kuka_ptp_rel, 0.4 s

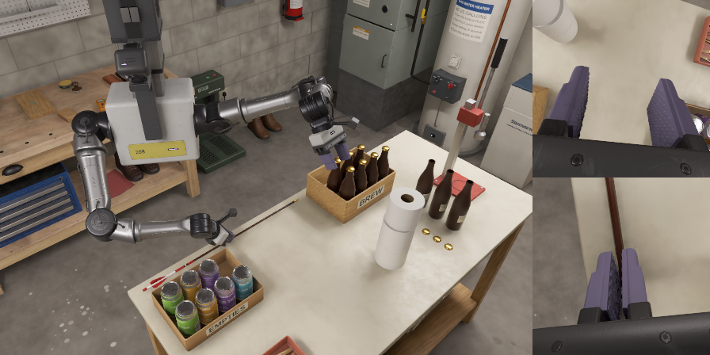R joints 60 -3 -92 86 -96 54 -39, 325 238 22, -33 55 -77, 85 52 0, 7. L joints -19 107 43 97 81 -89 -128, 480 575 472, 47 36 -81, 61 -79 0, 54. Torso joints 574. Base. Camera 1458 237 1264, -76 10 -65, 13 99 -1

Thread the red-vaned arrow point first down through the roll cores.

R: PTP_REL {A1 2.84, A2 0.26, A3 1.67, A4 3.39, A5 0.81, A6 1.91, A7 3.46}
R: GRIP(0.1)
